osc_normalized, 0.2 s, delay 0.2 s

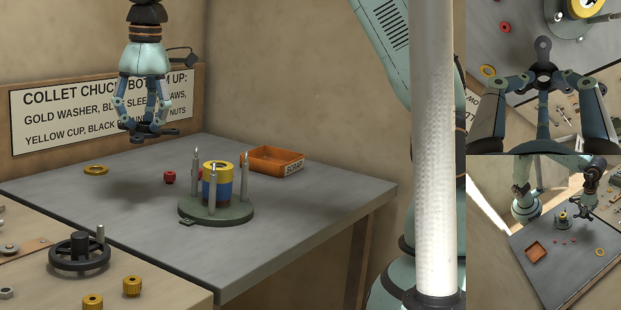R 468 181 165, -1 0 -100, -49 87 0, 31, tips 0 -24 146, 21 13 146, -19 11 146. Base. Camera -307 941 434, 57 -77 -29, -79 -61 6

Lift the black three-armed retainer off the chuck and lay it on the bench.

[0.045, 0.022, -0.280, 0.000, 0.000, 0.000, 0.77, 0.000, 0.000, 0.000, 0.000, 0.000, 0.000, 0.000, 0.000, 0.000, 0.000, 0.000, 0.000]
